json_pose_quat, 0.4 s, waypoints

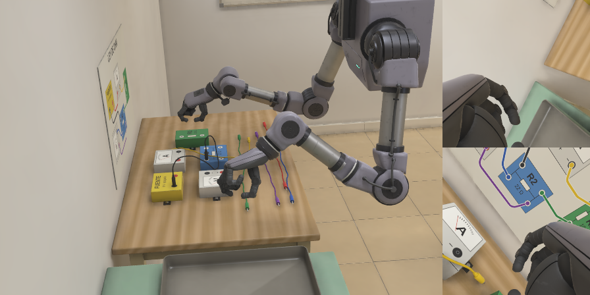R 589 -360 128, 26 -23 -94, 96 13 24, 11, tips 15 28 108, 23 65 109, 5 44 74, -11 40 66, -27 38 59. L 461 362 205, 21 38 -90, -96 24 -12, 10, tips 15 -29 108, 22 -64 109, 5 -44 74, -11 -40 66, -27 -38 59. Base. Camera 505 1578 918, -1 -91 -42, -100 4 -6
{"right": {"position": [0.589, -0.360, 0.128], "rotation": [0.176, 0.661, 0.730, 0.003], "gripper": 0.011, "thumb": [0.015, 0.028, 0.108], "index": [0.023, 0.065, 0.109], "middle": [0.005, 0.044, 0.074], "ring": [-0.011, 0.040, 0.066], "little": [-0.027, 0.038, 0.059]}, "left": {"position": [0.461, 0.362, 0.205], "rotation": [0.204, -0.609, 0.762, 0.083], "gripper": 0.010, "thumb": [0.015, -0.029, 0.108], "index": [0.022, -0.064, 0.109], "middle": [0.005, -0.044, 0.074], "ring": [-0.011, -0.040, 0.066], "little": [-0.027, -0.038, 0.059]}, "base": [0.000, 0.000, 0.000]}

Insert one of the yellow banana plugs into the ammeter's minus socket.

{"right": {"position": [0.666, -0.370, 0.071], "rotation": [0.231, 0.593, 0.771, -0.023], "thumb": [0.016, 0.028, 0.108], "little": [-0.027, 0.038, 0.058]}, "left": {"position": [0.460, 0.362, 0.205], "gripper": 0.011, "thumb": [0.014, -0.028, 0.108], "index": [0.023, -0.065, 0.109], "ring": [-0.012, -0.040, 0.065]}}
